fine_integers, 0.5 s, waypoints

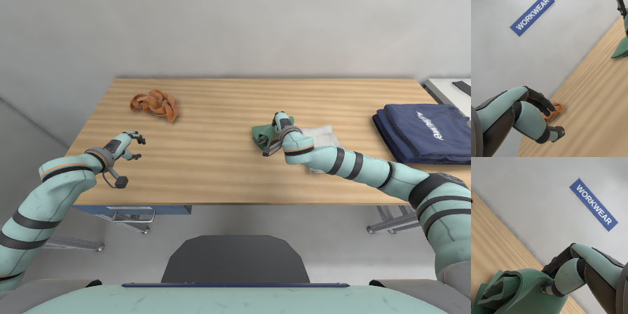R 541 -143 948, 55 3 -83, 83 4 55, 4, tips 4 24 105, 18 39 105, 1 43 108. L 419 300 972, 41 -8 -91, -89 15 -42, 30, tips 13 -18 104, 18 -61 105, 4 -61 105. Base. Head 0 53. Camera 104 1 1411, 54 0 -84, 0 -100 0
54146,-14302,94845,18406,19432,5887,414,437,2421,10456,1842,3932,10459,112,4259,10770,41936,30039,97157,-18201,21656,-4866,2995,1284,-1813,10446,1772,-6059,10528,365,-6077,10520,0,0,0,4,9196

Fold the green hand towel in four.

49302,-14368,89947,17908,18947,6508,0,1455,4909,9617,1534,2663,9798,399,3200,10166,41951,30042,97181,-18204,21655,-4869,3028,1276,-1843,10445,1767,-6095,10527,362,-6080,10517,-1,2,0,1,9197
